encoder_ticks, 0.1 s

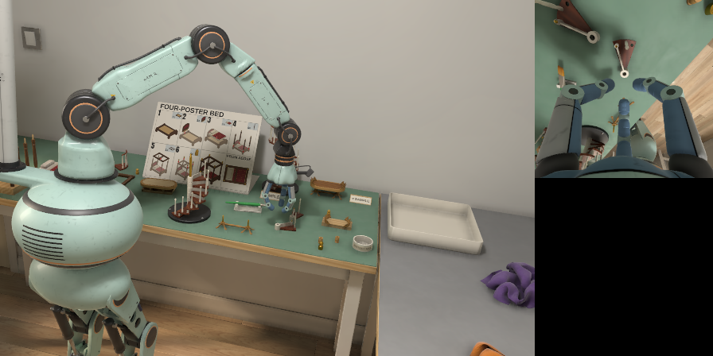R joints 59 50 88 8 39 116, 274 -486 85, 0 0 -100, -100 3 0, 31, tips 0 -24 147, 20 12 147, -20 12 147. Torso joints 302. Base. Camera -1159 -765 795, 90 20 -39, 26 -96 8
2717,2620,3052,2140,2491,3373,31,0,-24,147,20,12,147,-20,12,147,302,0,0,2048

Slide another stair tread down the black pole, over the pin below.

2713,2653,3049,2138,2454,3376,31,0,-24,146,20,12,147,-20,12,147,302,0,0,2048
